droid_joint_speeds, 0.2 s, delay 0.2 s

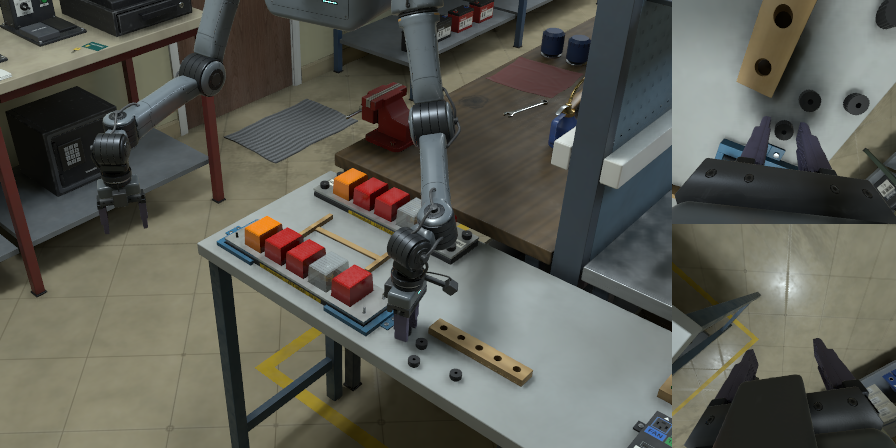R joints 21 3 3 67 -33 -87 -18, 541 -245 63, 0 0 -100, 73 -68 0, 80. L joints 18 21 20 54 -47 -74 -66, 470 486 16, -1 0 -100, 100 8 -1, 37. Torso joints 638. Base. Camera 1625 1054 1154, -70 -45 -56, -53 85 -1

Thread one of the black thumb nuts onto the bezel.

[0.00, 0.00, 0.00, 0.00, 0.00, 0.00, 0.00, 0.15, 0.00, 0.00, -0.02, -0.02, 0.02, 0.02, -0.01, 0.79, 0.000, 0.000, 0.000, 0.00]
